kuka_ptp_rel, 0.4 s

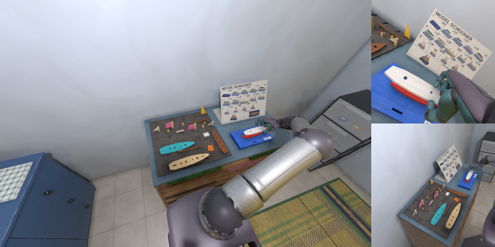R joints 77 70 25 51 24 52 -83, 455 -541 103, 9 10 -99, 100 1 9, 21, tips 16 22 107, 17 71 108, 6 45 63, -10 43 56, -22 41 51. Torso joints 726. Base. Head -16 47. Camera 39 132 812, 64 -19 -74, -27 -96 0

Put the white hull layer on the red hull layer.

PTP_REL {A1 -0.01, A2 0.11, A3 0.02, A4 0.04, A5 0.01, A6 -0.13, A7 -0.09}
GRIP(5.7)
